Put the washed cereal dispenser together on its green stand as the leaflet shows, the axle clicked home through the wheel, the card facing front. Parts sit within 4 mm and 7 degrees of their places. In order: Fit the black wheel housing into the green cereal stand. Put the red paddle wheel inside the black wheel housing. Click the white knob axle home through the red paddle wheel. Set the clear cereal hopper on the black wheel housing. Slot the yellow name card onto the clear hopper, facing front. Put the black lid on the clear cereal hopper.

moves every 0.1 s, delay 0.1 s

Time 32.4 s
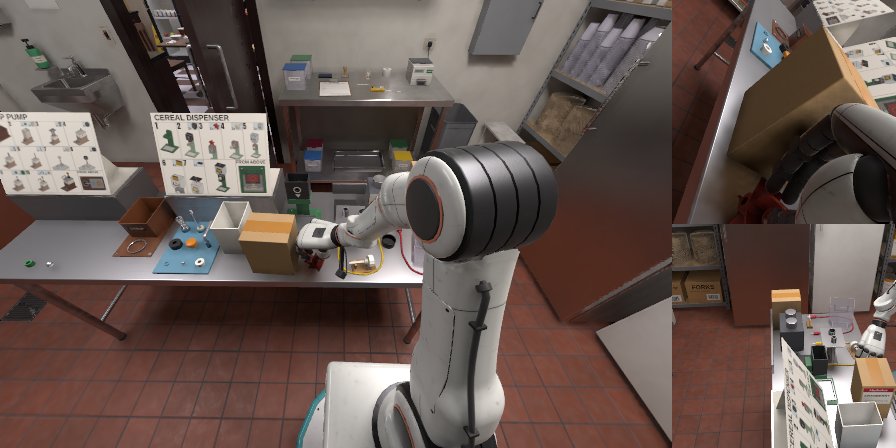C547 R478676376495596526406486532013t521549677i533584678m509584678r486557594l470555585e529537291

hold
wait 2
Rt500505500i500494500m500495500
hold
Rt500505500i500493500m500495500
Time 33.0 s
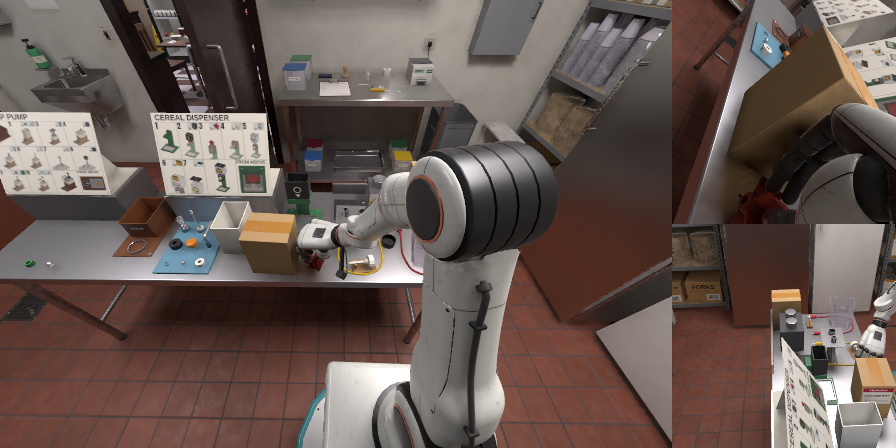C547 R478676376495596527406486532012t521550677i533583679m509583678r486557594l470555585e529537291

Rt500505500i500493500m500494500
Rt500505500m500495500
Rt500501499i500497499m500499499
Rt501508497i499495498m499497498r500500498l501500498
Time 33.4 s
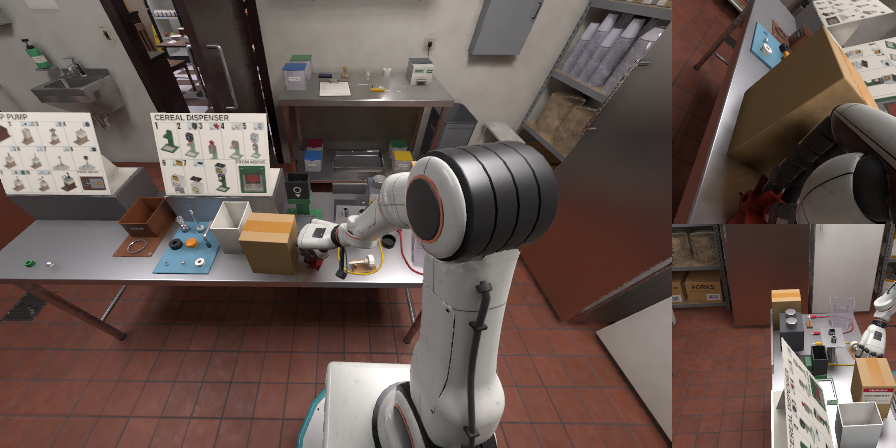C547 R478676376495596527406486532001t521554677i534576679m509577679r486557594l470555585e529537291

Rt502515494i498493496m499494496r500500496l501500496
Rt502520493i498491496m499492496r500500496
Rr500500496l501501496
Rm499491496r500500496l501501496
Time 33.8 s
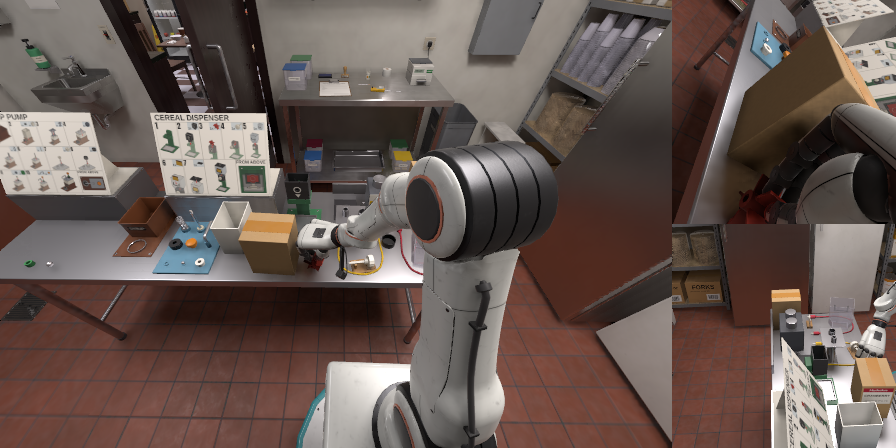C547 R478676376495596527406486532000t521556676i534575678m509577678r486557591l470556582e529537291

Rr500500496
Rr500501496l500501497
Rr500501496l500501497
hold
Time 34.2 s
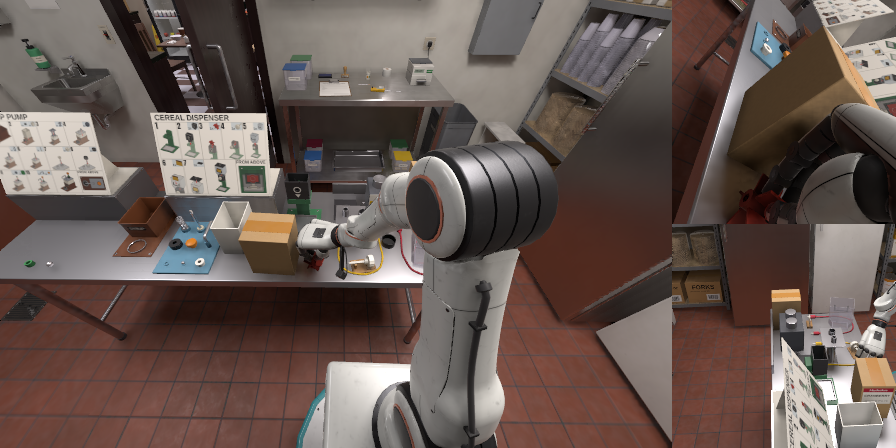C547 R478676376495596527406486532000t521556676i534574678m508576678r486557586l470557578e529537291

R501494499r499501496l500501497
R501485499
R501477498
R501473497i497490497r500502498l500501498
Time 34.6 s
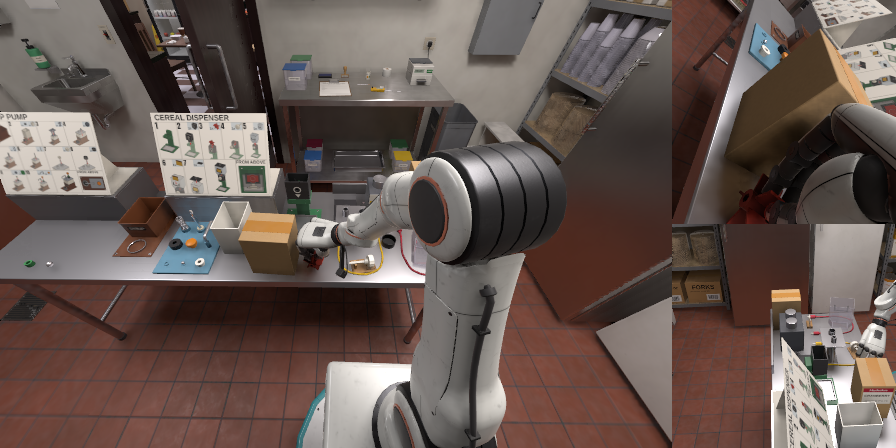C547 R478673376495596527406486532000t521556676i534574678m508576678r486558581l469558574e530536289

R499468494500499500500
R496463490500498501500
R493456485500498502500m500492496r499502499
R491451480499498502500
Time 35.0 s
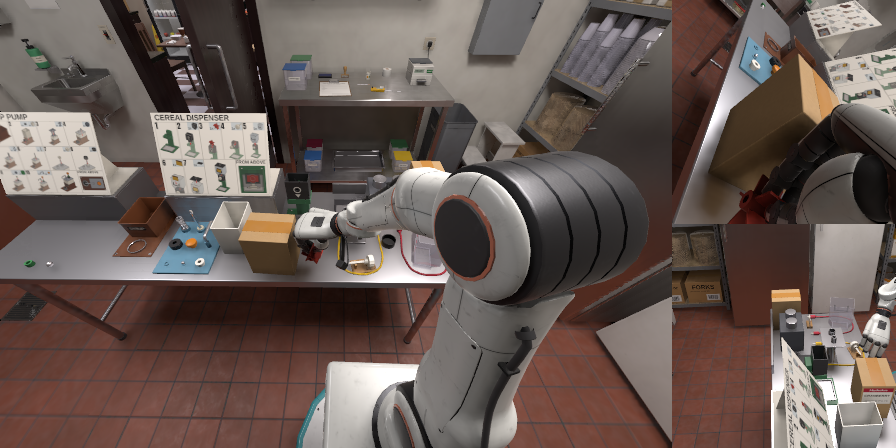C547 R477659374494596527406485531000t521556676i534574679m508576678r486560580l469559572e533532277

R492447476499498502500
R495448472499498501500
R498449473499498500500
R499447478499499499500
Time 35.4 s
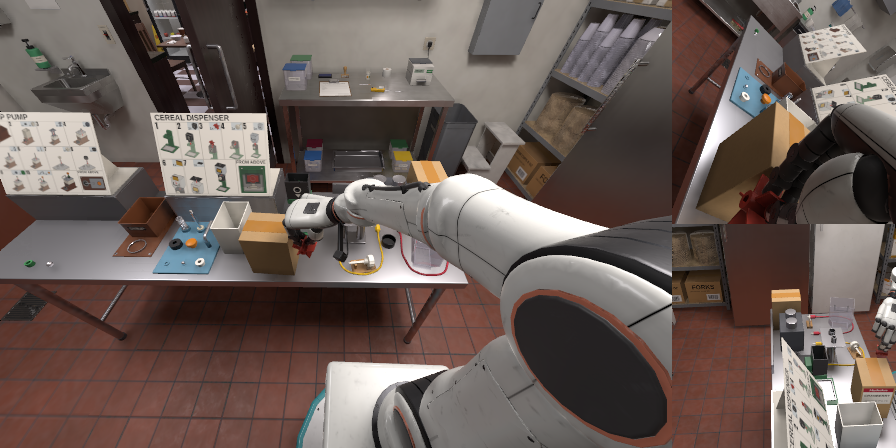C547 R474637364490596527406482528000t521556676i534574679m509576678r485561579l469559572e538529256

R498445490498499498500
R496446506498498497500
R493452525498496498500
R490462539499495499500
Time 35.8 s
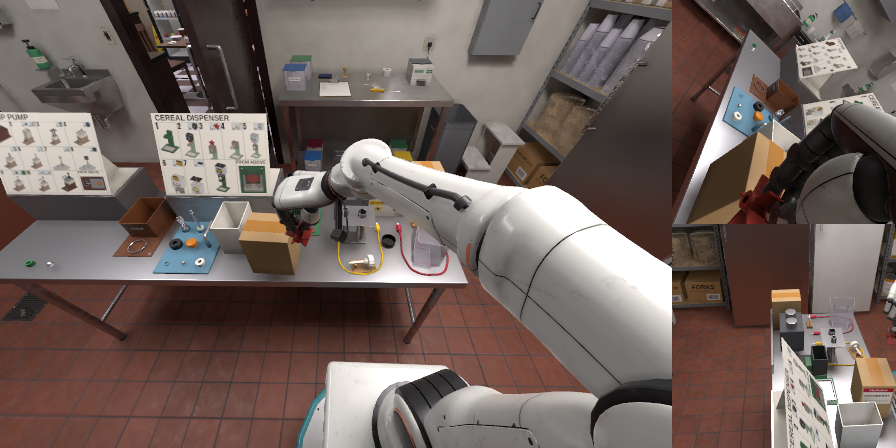C547 R472614360492596527405484527000t521556676i534574679m509576678r485561579l469559572e541530244

R488473548499494499500
R486481553499493500500
R487489557500492501500
R489494558501492501500
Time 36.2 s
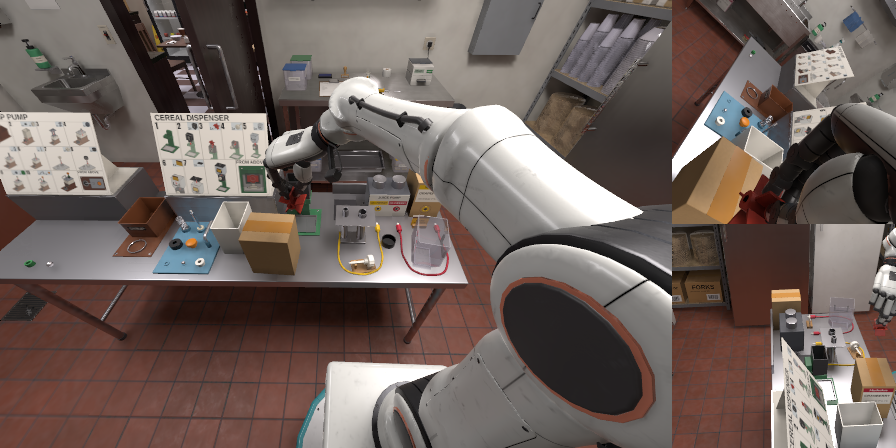C547 R467601379491597524403487518000t521556676i534574679m509576678r485561579l469559572e535529264

R492499557501493501500
R494504556502494501500
R496509555502495501500
R498513552502496501500
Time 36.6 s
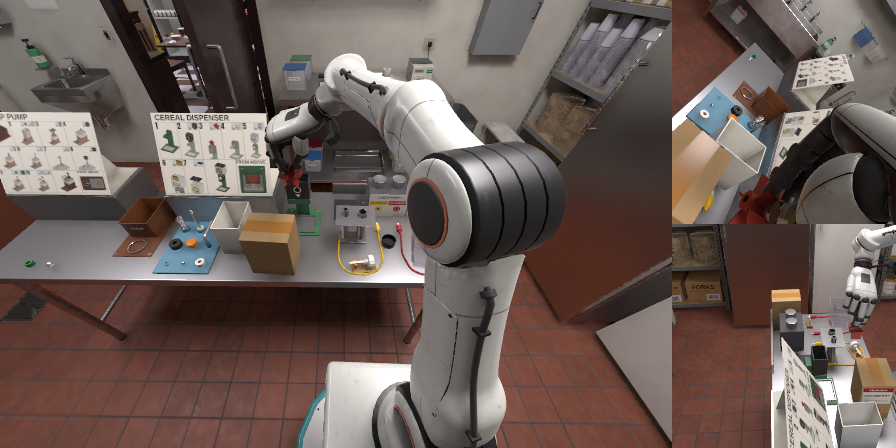C547 R463600404489597523401487507000t521556676i534574679m509576678r485561579l469559572e529537292

R500517550502497501500
R502519545
R503517536
R503513526
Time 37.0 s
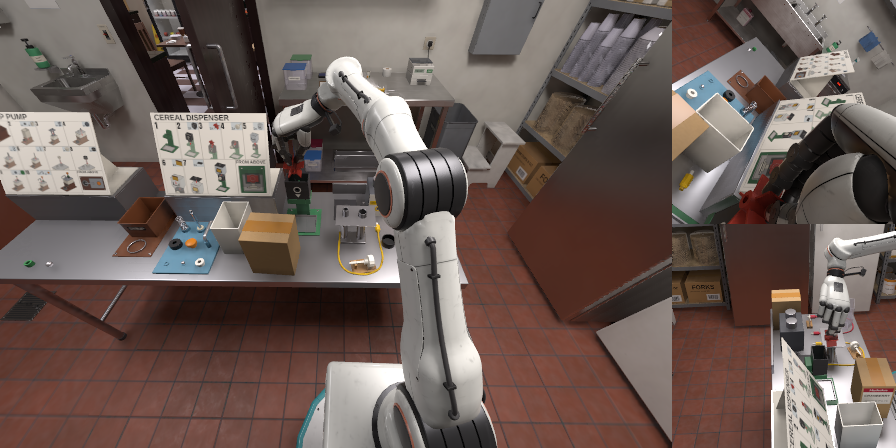C547 R462608426488597523401487502000t521556676i534574679m509576678r485561579l469559572e525553315

R502508515
R501502505
R501499500501500500500
hold
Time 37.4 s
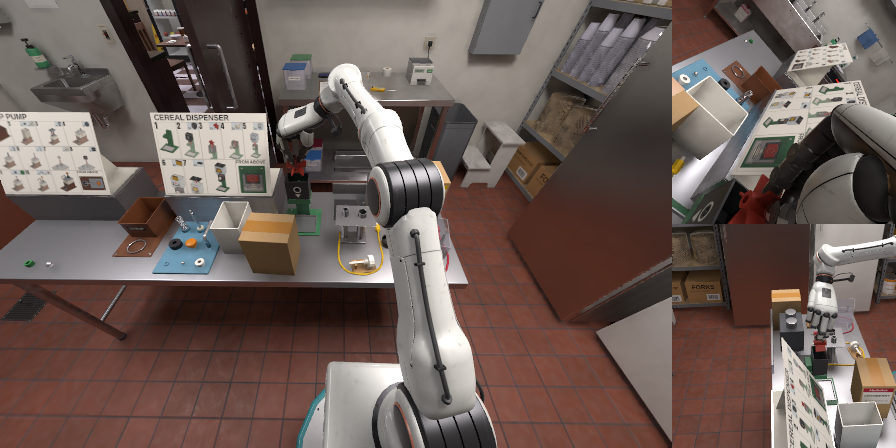C547 R462613434487596523401486502000t521556676i534574679m509576678r485561579l469559572e525560322

hold
R498505499501503500500
R496512499500505500500
R496517499500504500500
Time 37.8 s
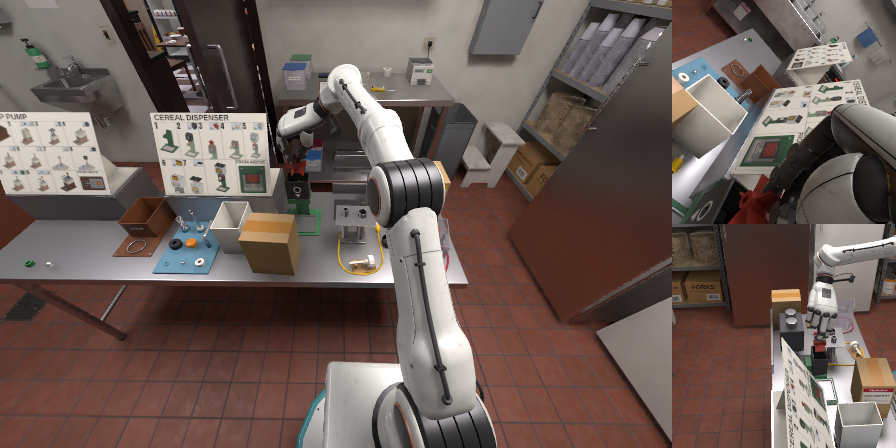C547 R462613434488596524401487503000t521556676i534574679m509576678r485561579l469559572e524560321

R499518500500502500500
R500517499
R501517498
R500518498
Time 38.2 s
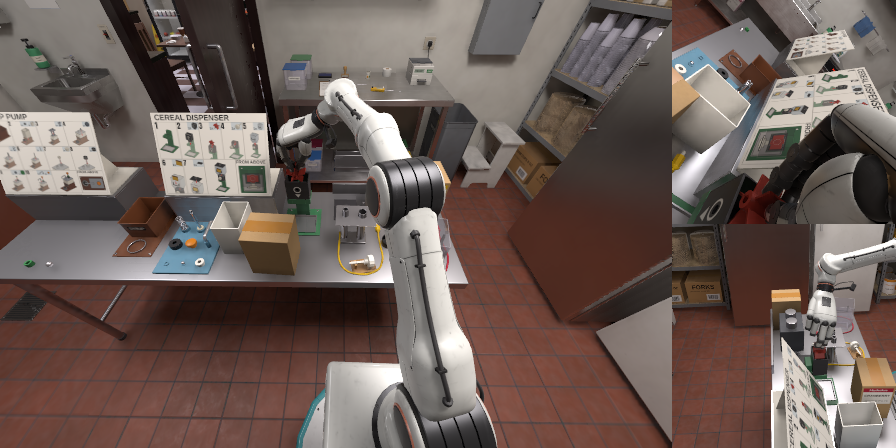C547 R461622435489597524401487507000t521556676i534574679m509576678r485561579l469559572e524559321

R501517499t503519493i497490495
R501516499
R501514499
R501512498
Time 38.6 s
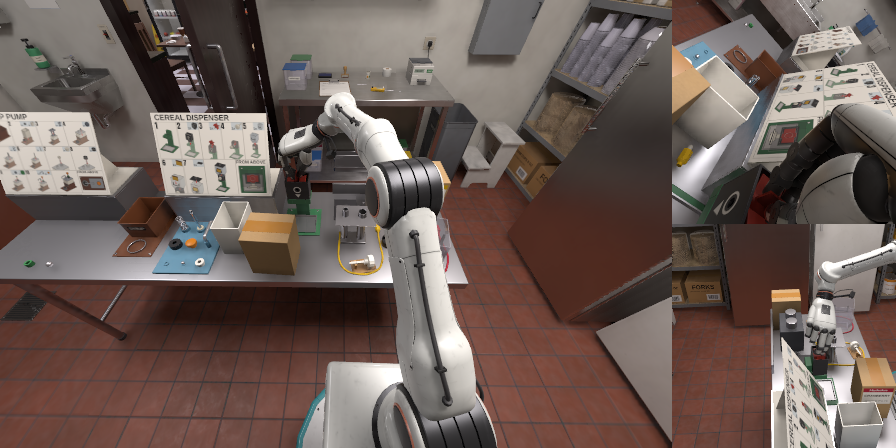C547 R461630434489596524401487507000t521556676i533574678m509576678r485561579l469559572e524560321

R501508498
R500503499
R500500499
hold
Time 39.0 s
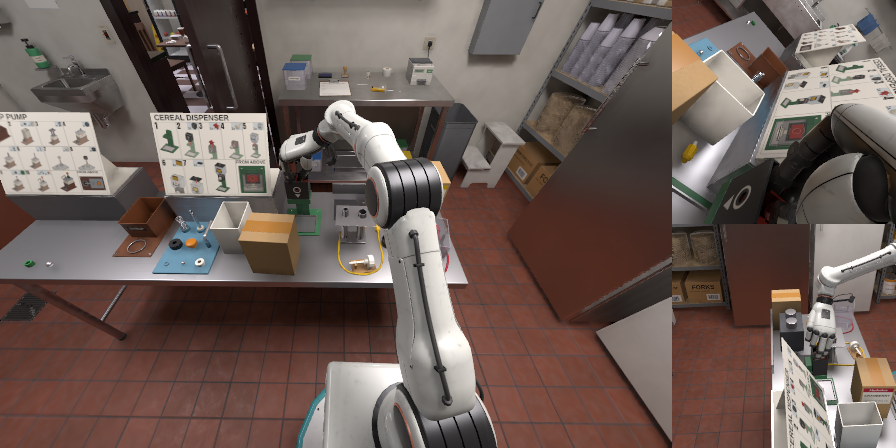C547 R461634434489596524401487507000t521556676i533574678m509576678r485561579l469559572e524560322

hold
R501499499t502509497i499495498m500496498
Rt500499500i500499500m500499500
R501498499i500501500m500501500
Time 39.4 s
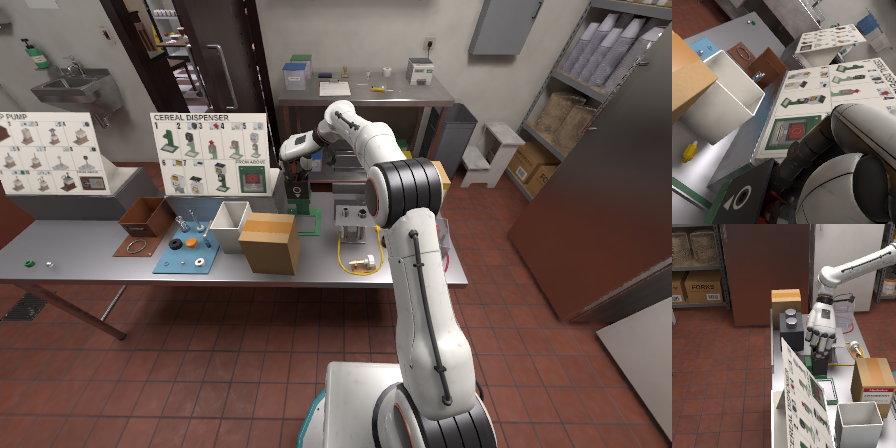C547 R461634434489596524401487507000t521555676i533575678m509577678r485561579l469559572e523560322

Rt500499500i500502500m500502500
R501497499t500499500i500502500m500503500
R501495499t500498500i500503500m500503500
R501489499t500492500i500510500m500508500r500498505l501498504
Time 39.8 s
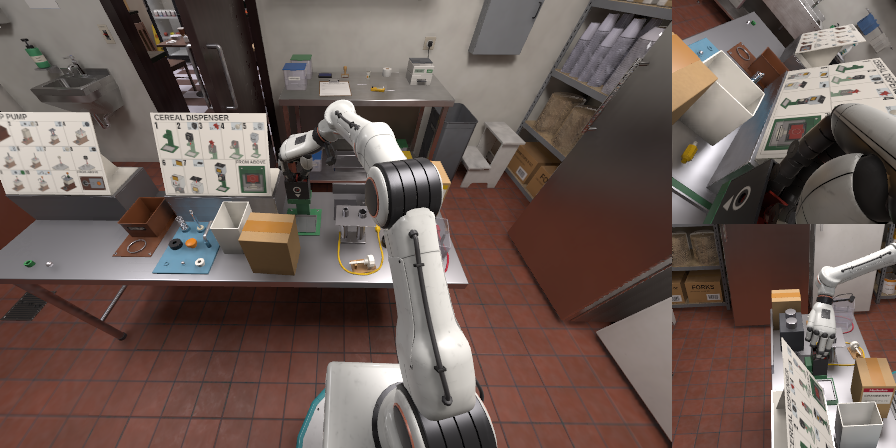C547 R461633434489596524401487507003t521553676i534577678m509579678r485561579l469559572e524560322

R501481499l500498504
R502472497r500498510l501497508
R503468496i500503500r500499507l500499505
R503471496r500500505l501499503
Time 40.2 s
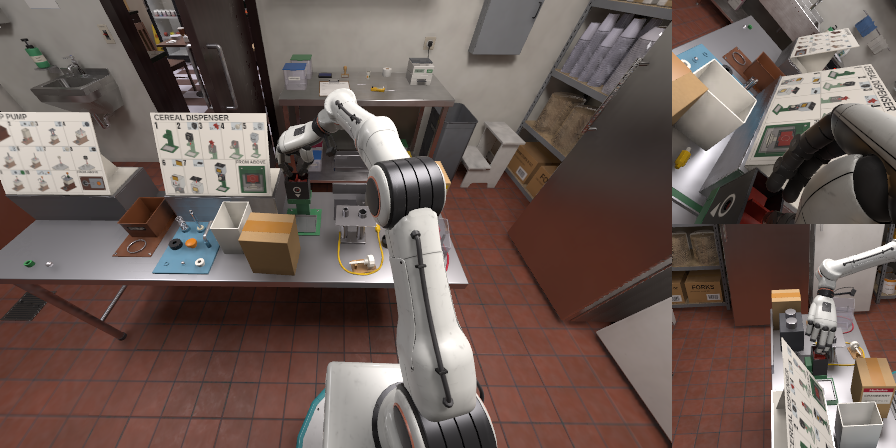C547 R461624434489596524401487507019t521546676i534586678m509587678r486558587l469556579e524559320

R502478496r500500503l501500502
R501488497r500500503l501500502
R501496498l501500502
Rr500499502l500500503
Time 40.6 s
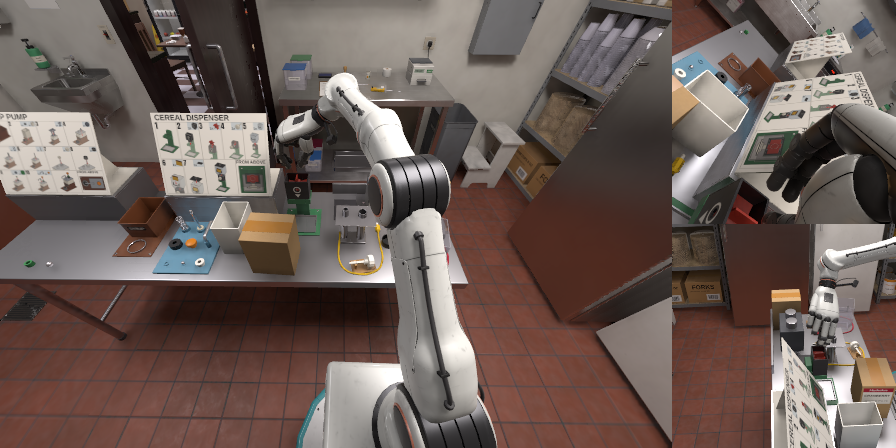C547 R461617433489596524401487507020t521545676i534587678m509587678r486558592l469556582e524557319

Rr500499502
hold
Rl501500501
R502498499
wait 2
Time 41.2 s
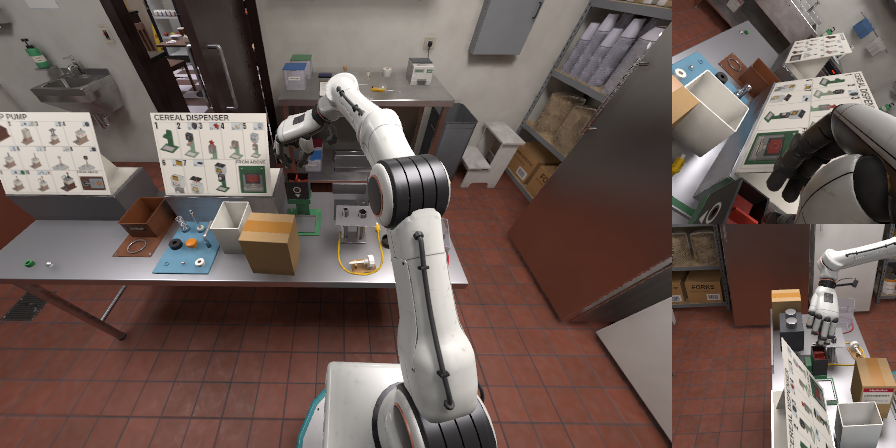C547 R462617433489596524401487507020t521545676i534587678m509587678r486557594l470556585e524557319

hold
Rt500499501i500503501
Rt500486503i499518504m499490492
Rt500465504i498540504m498474465
Rt500451500i494549499m499478445
Rt501458497i491540495m500489447
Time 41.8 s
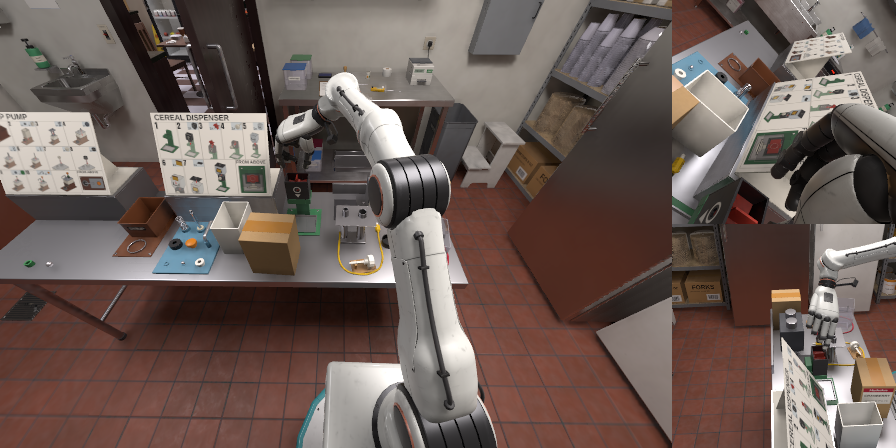C547 R462617433489596524401487507048t521522681i532617683m507566655r486557594l470556585e524557319

Rt501471494i492523494m501500465
Ri494510497m501500483
Rt500494498
hold
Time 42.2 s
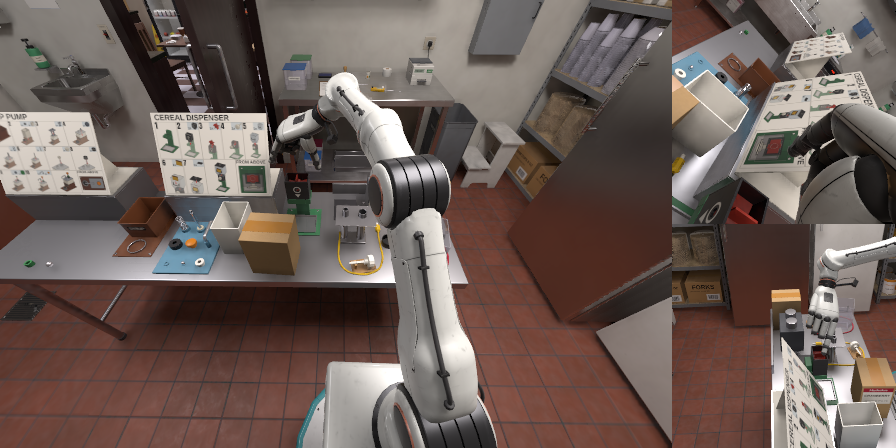C547 R462617433489596524401487507099t522485675i523649676m508562607r486557594l470556585e524557319

R506501496501498498500t500510501i499496501m500500499
R513505490502494495500t499516501i499491501
R524510483504488493500t500516501i500488501
R534515476505482489500t500513500i500492499
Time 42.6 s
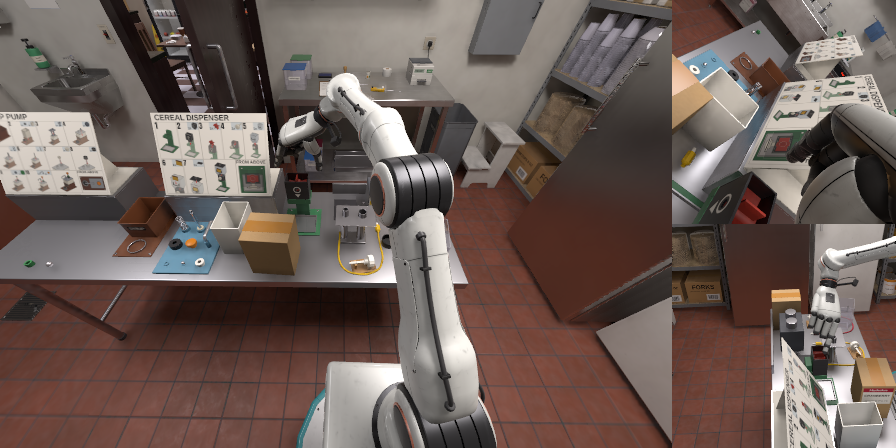C547 R465619430492596526400492500081t521497676i521637680m509562606r486557594l470556585e525556318

R542518469505478487500t500513500i500495498
R545518464504475487500t500515500i500494499
R546517461503473488500t500514500i500490500
R545516460501472488500t500511500i500488500
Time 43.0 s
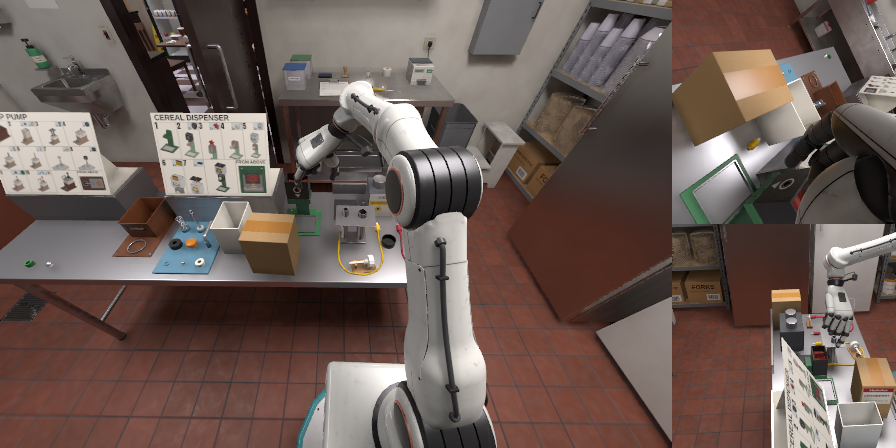C547 R484627417499594533406511466060t521514676i521628678m509562606r486557594l470556585e529549311

R544514458500472489500t500510500i500488500
R544513455499471491500t500501500i500488500
R542511454497471493500t500501500i500489500
R541511452496471494500t500501500i500495500
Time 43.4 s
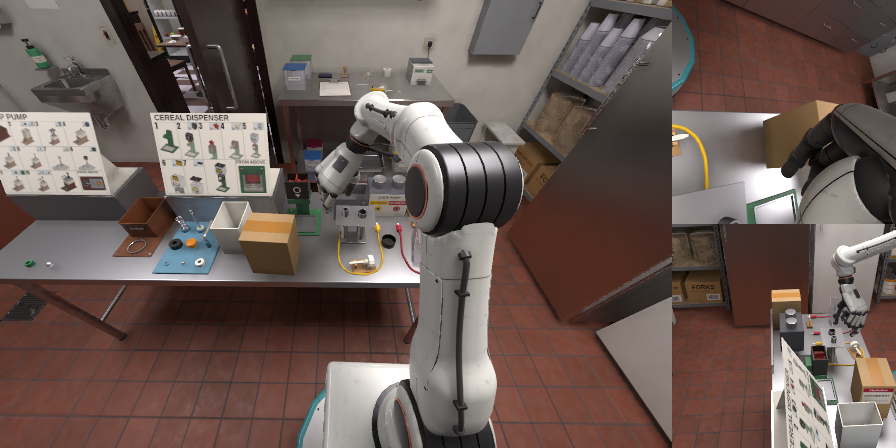C547 R502633399498594535432525431043t521523676i521612678m509562606r486557594l470556585e533543303

R540509451495471496500i500496500
R537508449494471497500t500499500
R537510450492470498500t500504500i500493499m500500498r500500498l500500499
R534512455491471500500t500502500i500499500m500501500r500500499l500499500
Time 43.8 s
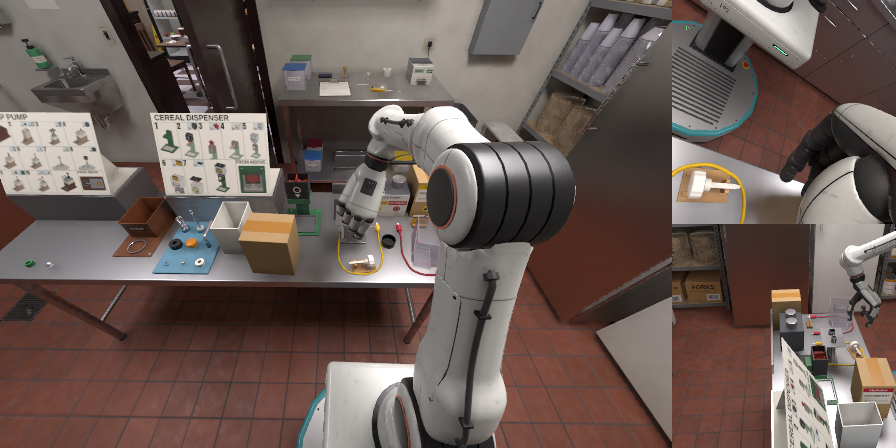C547 R518638377488595528470523407040t522523676i522607678m509562606r486557594l470556585e535538294

R532522468490473502500i500501500m500500501
R529536486490475503500m500500501r500500501
R521545506492482502500l501500500
R512547521495490500500
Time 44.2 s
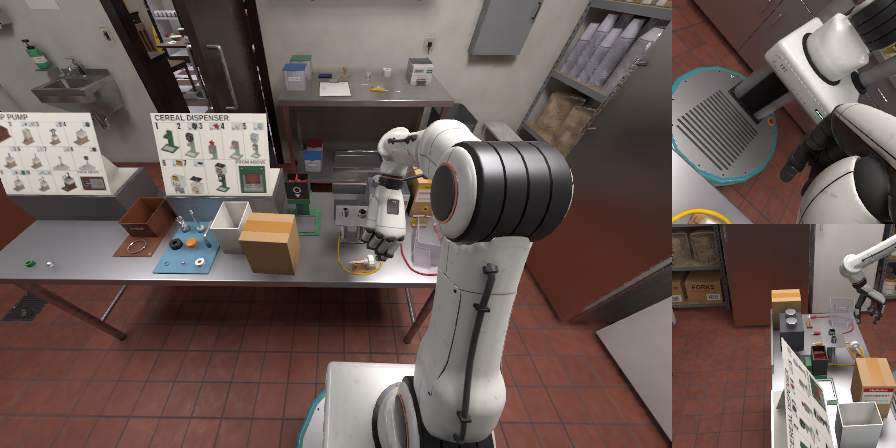C547 R531650366477597509508511401037t522526676i522607678m509562606r486557594l469555585e537539297

R505540525
R502531520
R501518511
R501507505
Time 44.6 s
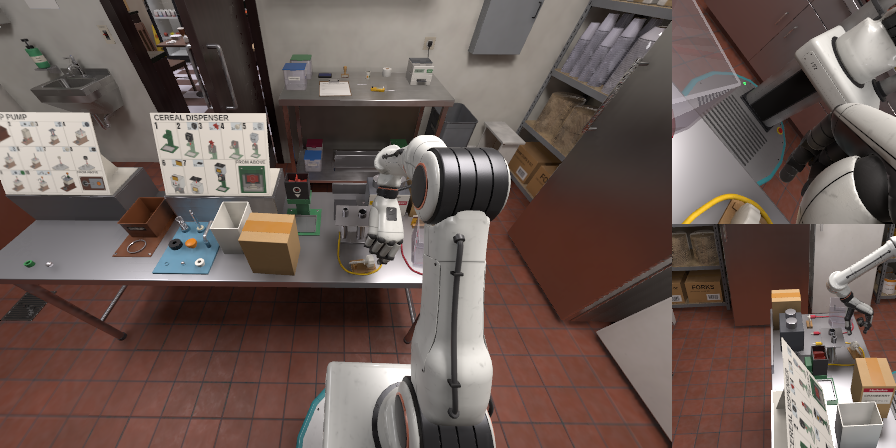C547 R533666375476597504514507401037t522526676i522607678m509562606r486557594l470555585e538550313

hold
R500499500501500500500
hold
R499504500
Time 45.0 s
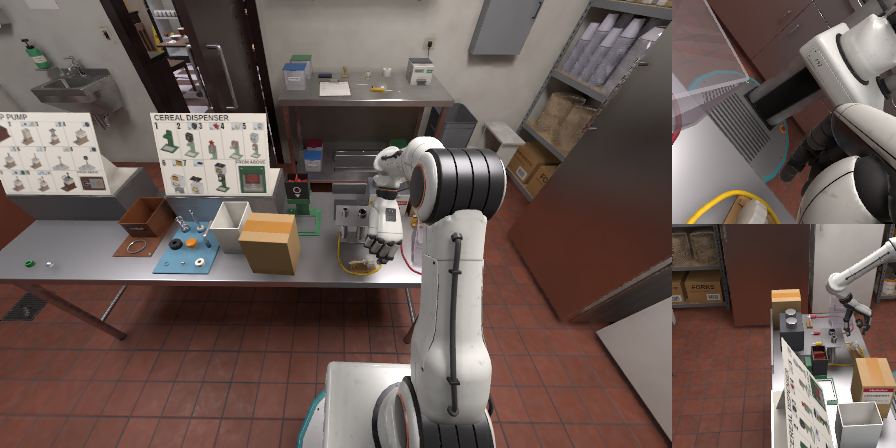C547 R533667376476597505514508401037t522526676i522607678m509562606r486557594l470555585e538551314

R498512500
R497519501
R496522501
R496522500
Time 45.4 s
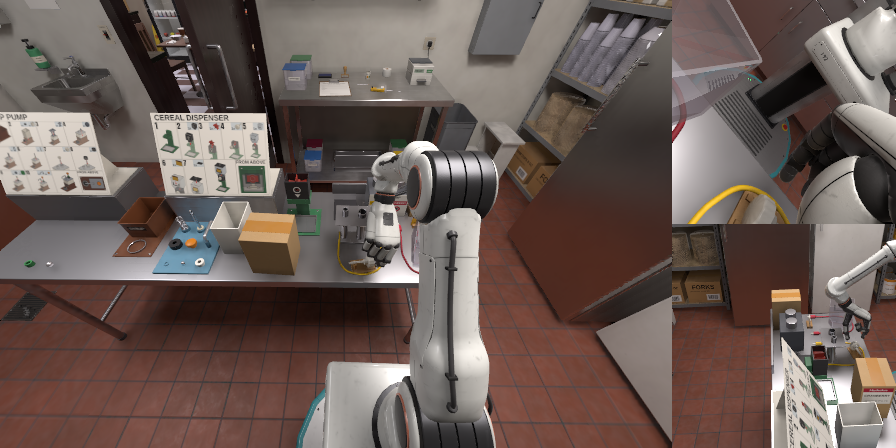C547 R532673376476597505514508401037t522526676i522607678m509562606r486557594l470555585e538553316

R496519499
R497516499
R497514499
R498510499
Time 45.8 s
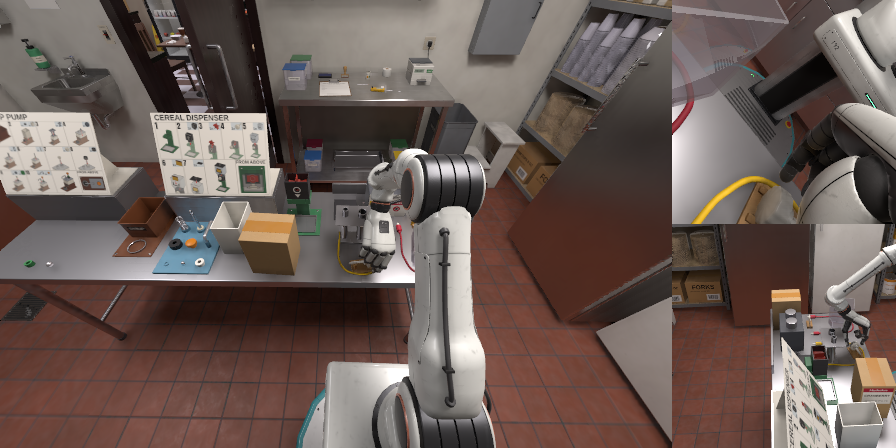C547 R530682377477597505514508401037t522526676i522607678m509562606r486557594l470555585e537557320

R499504499
hold
hold
hold
Rt500506500i500495500
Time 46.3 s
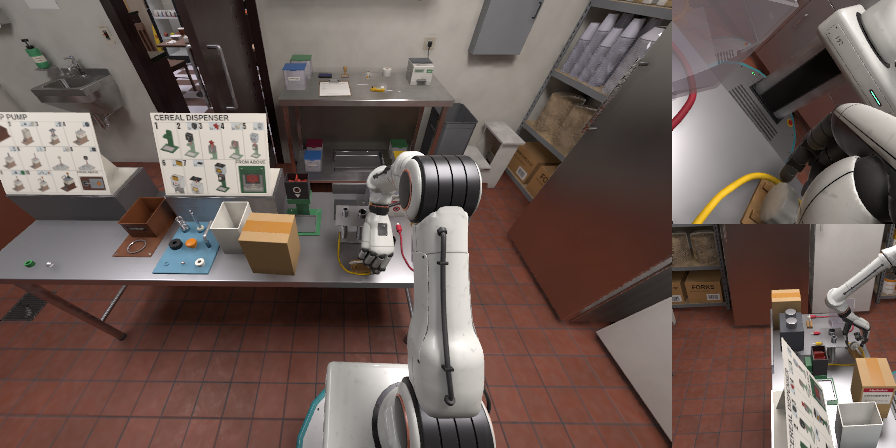C547 R529684377477597505514508401037t522526676i522607678m509562606r486557594l470555585e536558321

Rt500511500i500489500
Rt500512500i500488500
Rt500502500i500497500
Rt500507498i500492498m500500499r500500498l500501499
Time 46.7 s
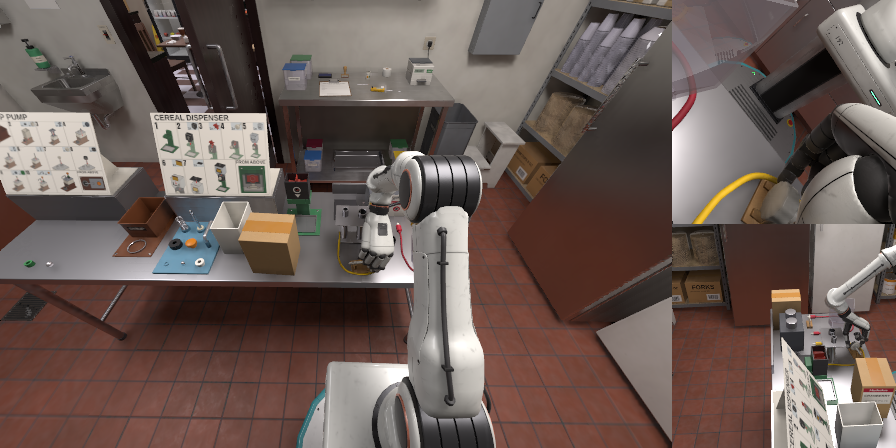C547 R529684377477597505514508401023t522535677i522598678m509562605r486557594l470555585e537558321

Rt501519495i502481495m500500496r500500496l500500496
Rt503530491i504471491m500500495r500500496l501500496
Rm500500495r500500496l501501496
Rt503529492i504471491m500500495r500500496l501501496
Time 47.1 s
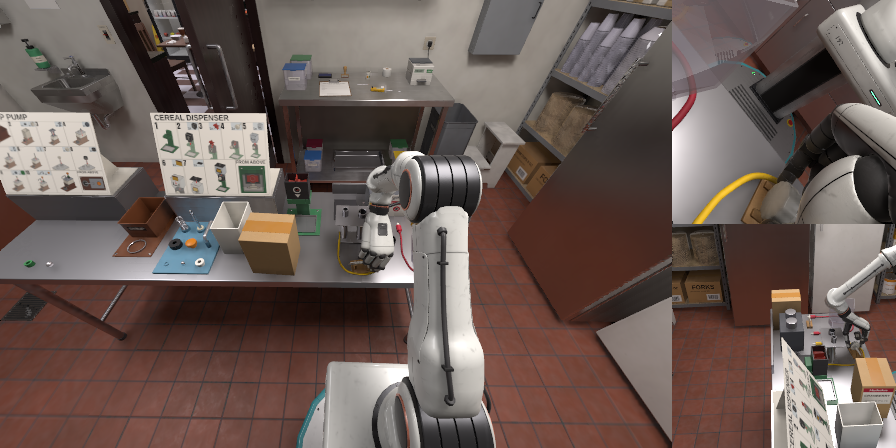C547 R529684377477597505514508401020t522537676i522596678m509562601r486557590l470555581e537558321

Rm500500496r500501496
Rm500500496r500501496l500501497
Rm500500496r500501496l500501497
hold
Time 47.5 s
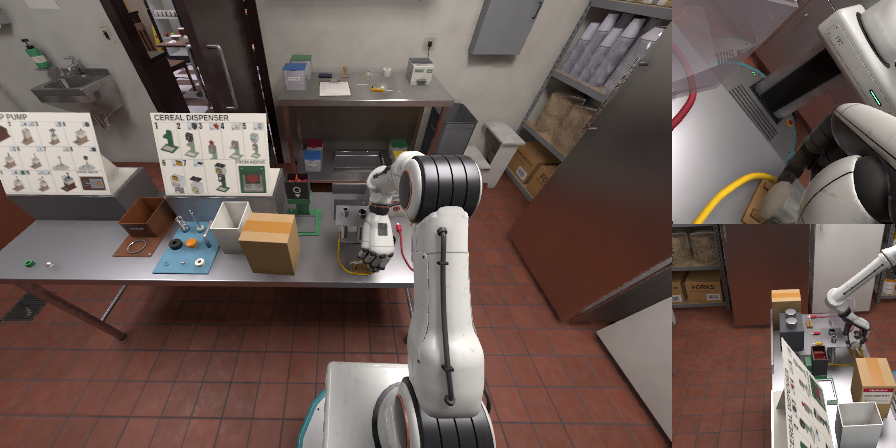C547 R529684377477597505514508401020t522537676i522596678m509562596r486558585l470557577e537558321

R501494499m500500496r500501496l500501497
R501485499
R501477499m500501497r499501497l500501498
R502474499m500502498r499502498l500501498
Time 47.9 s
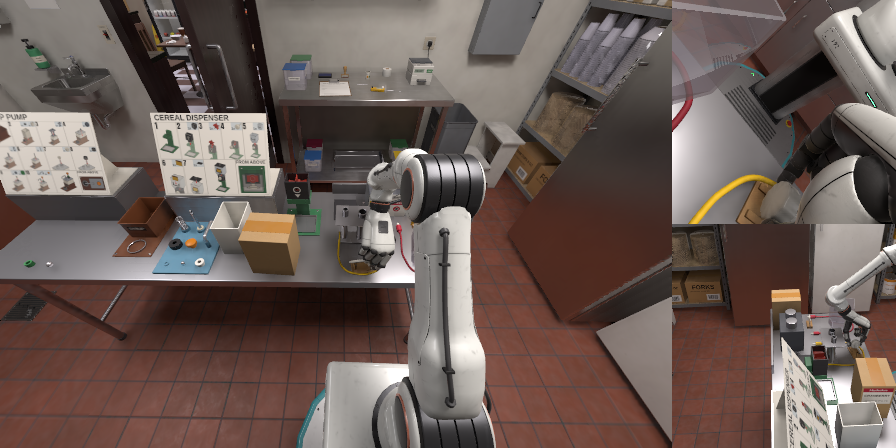C547 R529680376477597505513509401020t522537676i522596678m509562591r486558581l469558574e537556320

R503468499
R503460499
R496457502501505498500
R485460507503513495500
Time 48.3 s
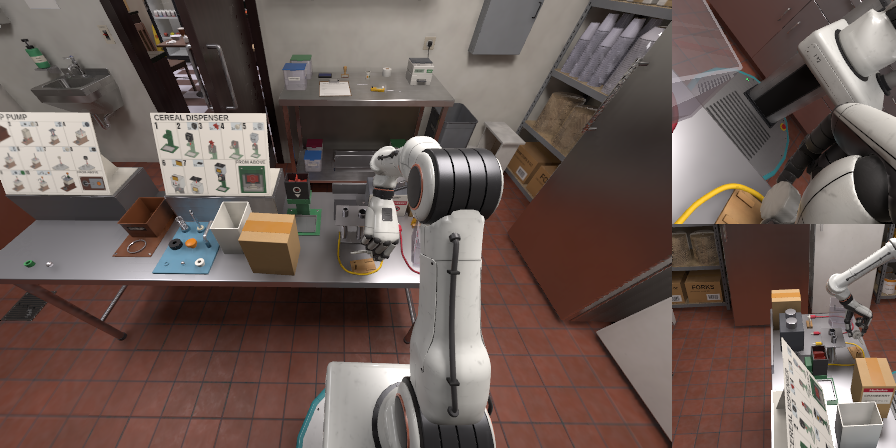C547 R530665376477597506513509401021t522537676i522596678m509564590r486560579l469559572e537551314

R476466511505519492500
R470475512506523492500
R467480511506526493500
R466480509506527494500
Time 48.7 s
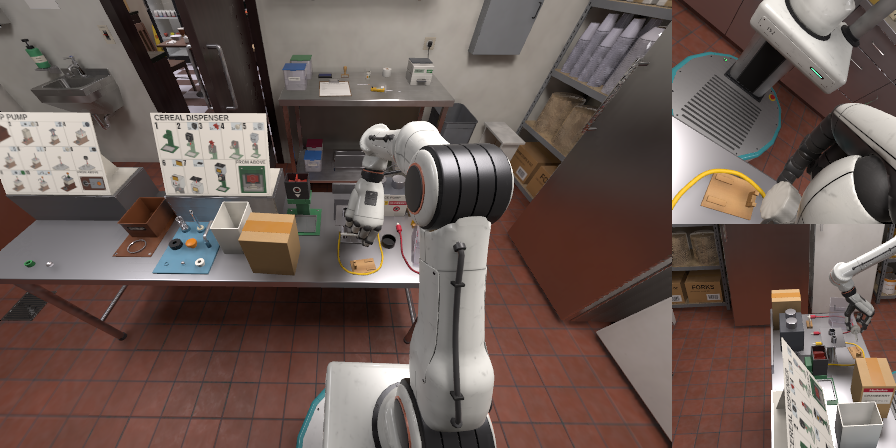C547 R520651382492598519484517403021t522537676i522596678m509564590r486560579l469559572e534546307

R463477507505527496500
R463476504504527498500
R462476503504527499500
R461475501503527500500
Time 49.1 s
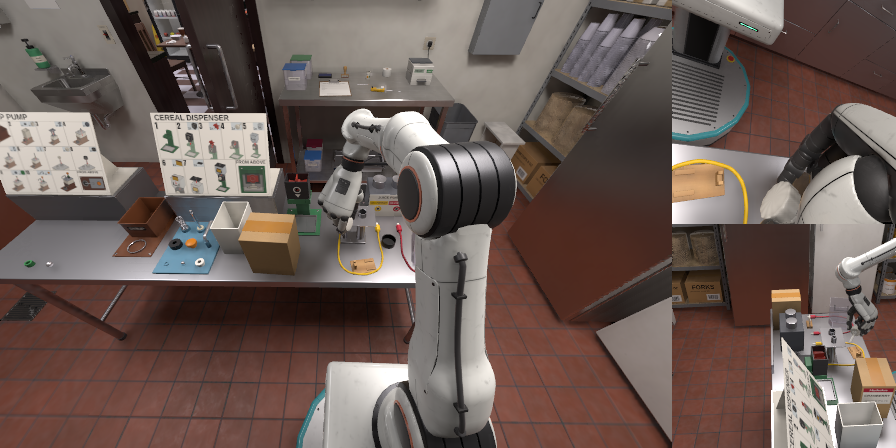C547 R505642385509596525447526419021t522537676i522596678m509564590r486560579l469559572e530542302

R459473499502528502500
R459473497501528504500
R459473496500527505500
R458472496499527506500
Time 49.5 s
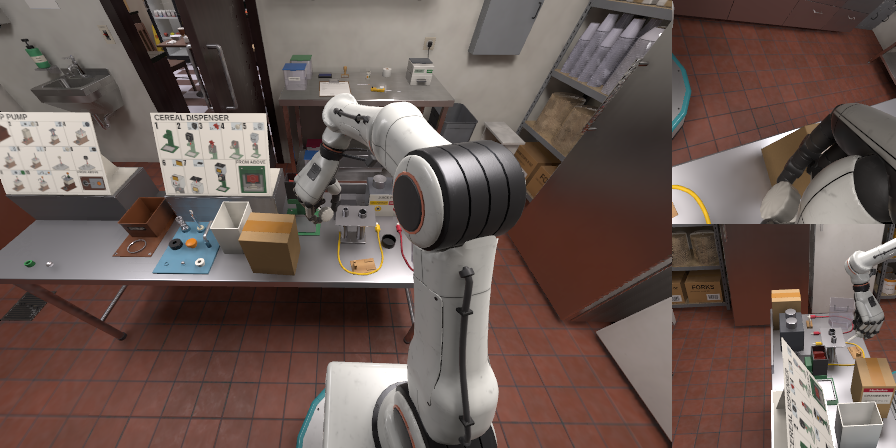C547 R487630385517596521418525449021t522537676i522596678m509564590r485560579l469559572e527539296

R457475499498527507500
R456480504497526508500
R458493514496524508500
R467511528496519508500
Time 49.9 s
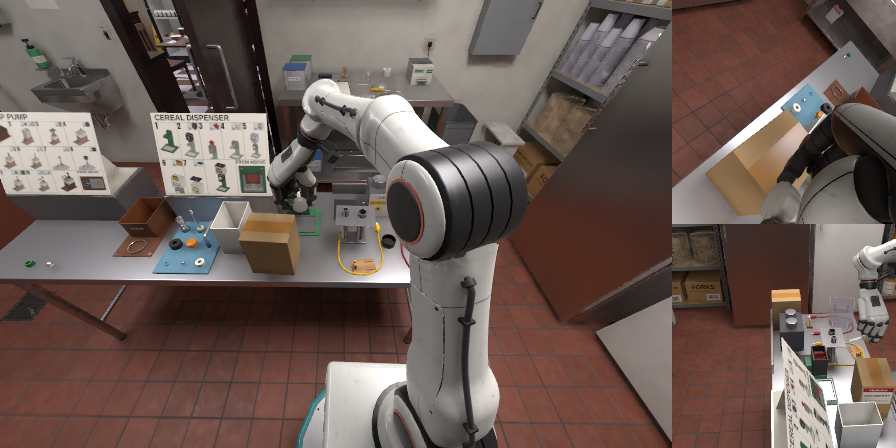C547 R467621386514599510402515485021t522537676i522596678m509564590r485560579l469559572e525538293

R478526535498513507500
R491534535500507504500
R499532528501503502500
R503526520
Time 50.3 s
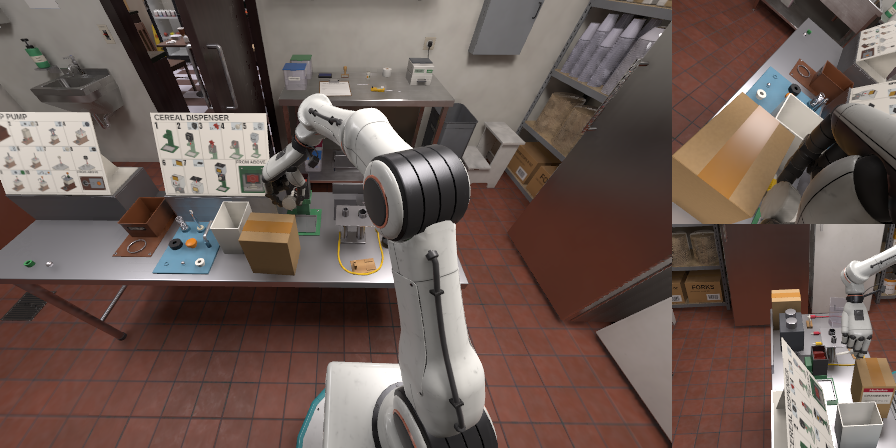C547 R459633399509600503400509502021t522537676i522596678m509564590r485560579l469559572e521545304

R503515511
hold
R502501500
hold
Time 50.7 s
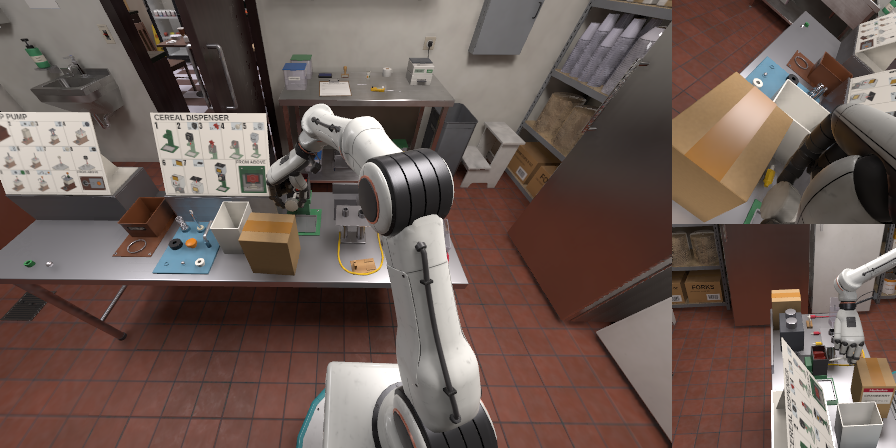C547 R459638404508600504400508502021t522537676i522596678m509564590r485560579l469559572e520550310

hold
hold
R501499499502500499500
R501500499504500499500
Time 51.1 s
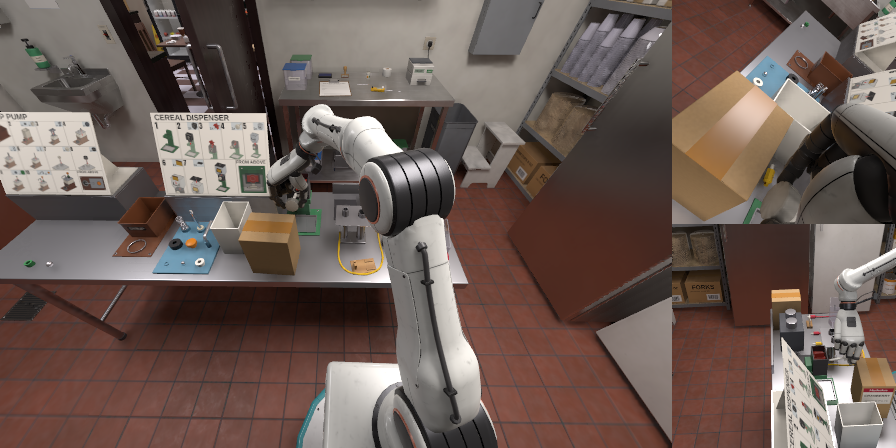C547 R460639404508600505400508502021t522537676i522596678m509564590r485560579l469559572e520550310

R501500499504499499500
R502500499504499498500
R502499500504500498500
R501499499504500498500
